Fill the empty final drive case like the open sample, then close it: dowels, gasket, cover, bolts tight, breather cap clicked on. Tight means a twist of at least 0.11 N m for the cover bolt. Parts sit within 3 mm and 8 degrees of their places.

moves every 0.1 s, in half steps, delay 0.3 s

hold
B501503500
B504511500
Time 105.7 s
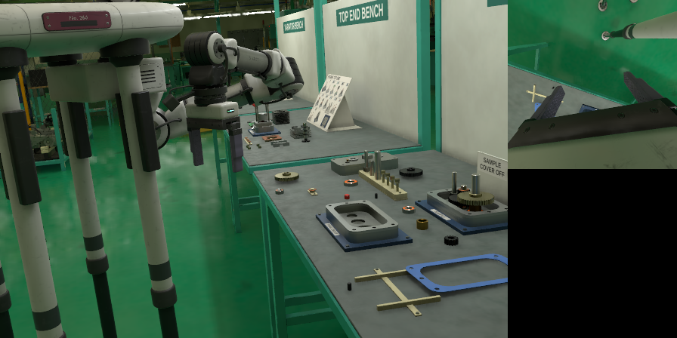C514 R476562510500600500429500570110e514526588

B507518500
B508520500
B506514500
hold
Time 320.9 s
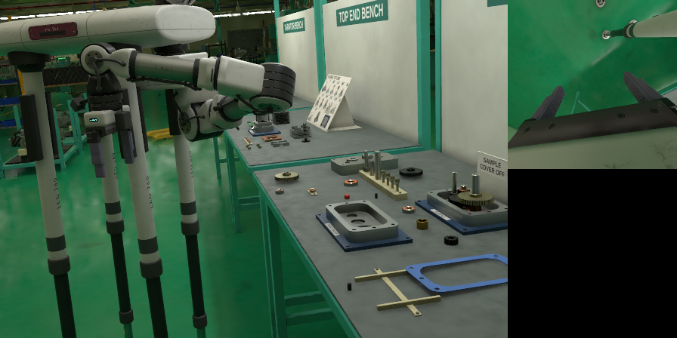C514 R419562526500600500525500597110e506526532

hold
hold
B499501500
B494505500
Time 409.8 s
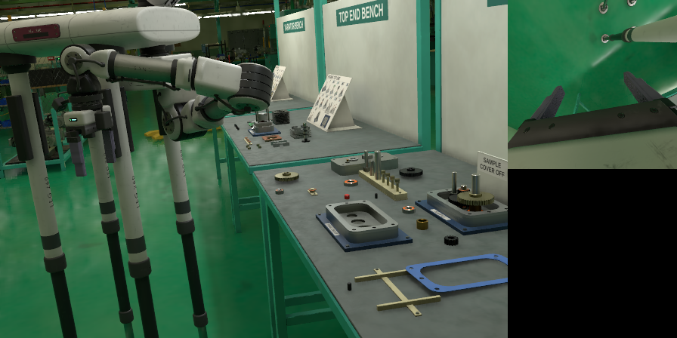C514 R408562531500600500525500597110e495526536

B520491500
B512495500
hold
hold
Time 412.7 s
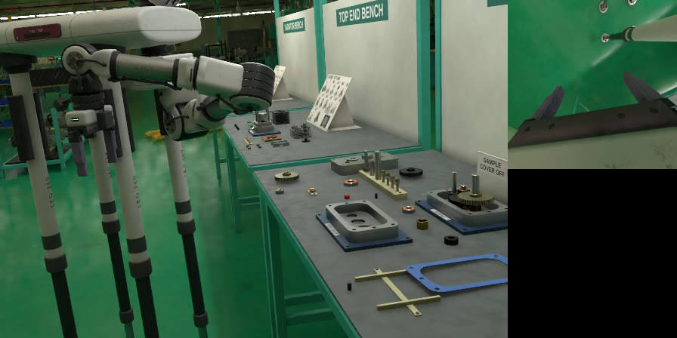C514 R409562530501600500525500597110e497526535

hold
hold
hold
hold
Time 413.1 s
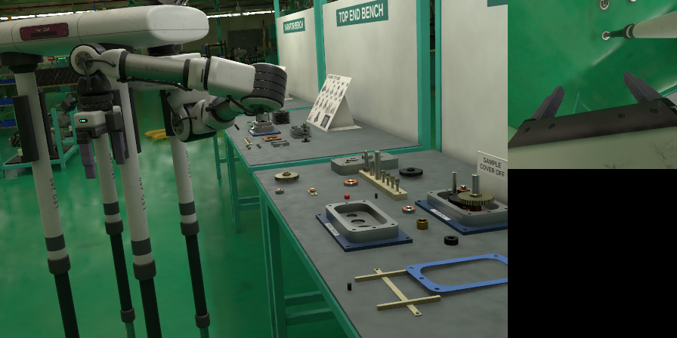C514 R414562526500600500525500597110e501526531

hold
hold
hold
B495502500
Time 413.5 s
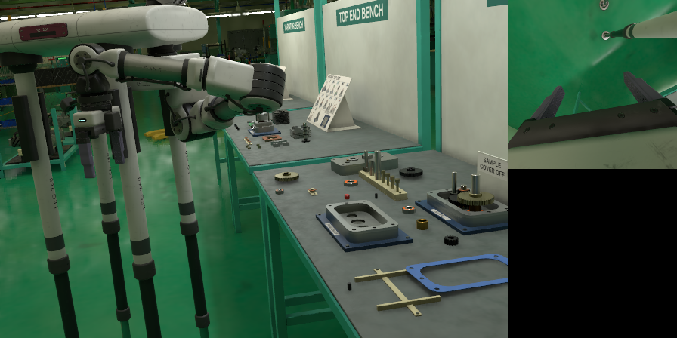C514 R414562526500600500525500597110e501526531

B485507500
B477510500
B479509500
hold
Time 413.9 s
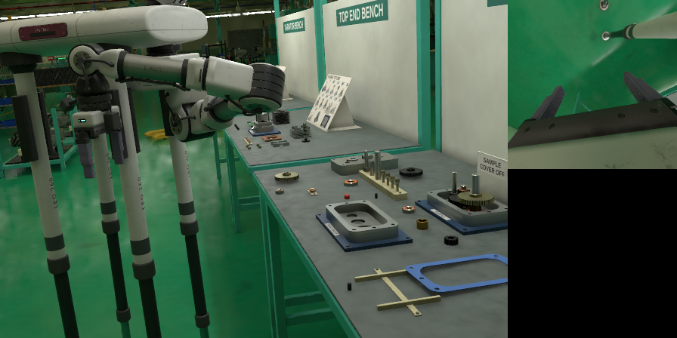C514 R412562527500600500525500597110e499526533

hold
hold
hold
hold
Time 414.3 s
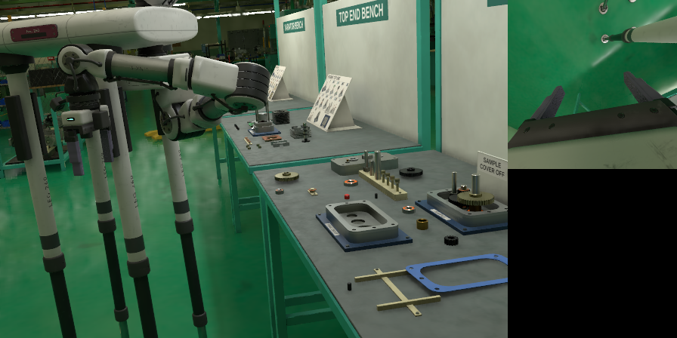C514 R407562531500600500525500597110e494526537

hold
hold
hold
hold
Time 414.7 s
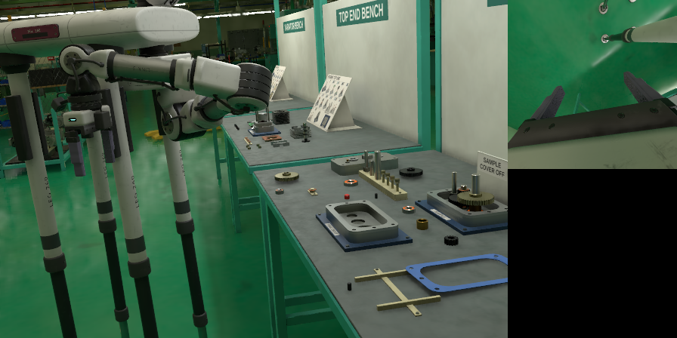C514 R407562531500600500525500597110e494526536

B505499500
B515495500
B523492500
B523493500
B512496500
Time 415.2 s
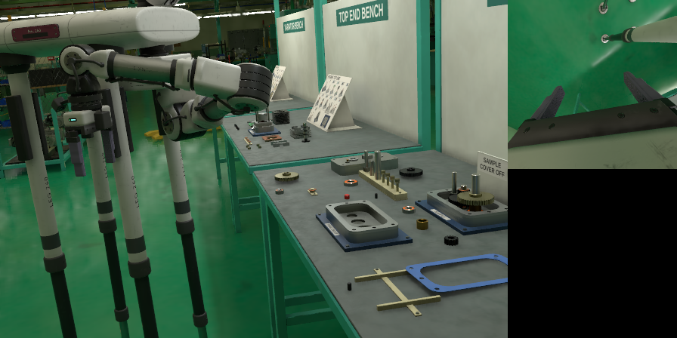C514 R407562531500600500525500597110e495526536

hold
hold
hold
hold
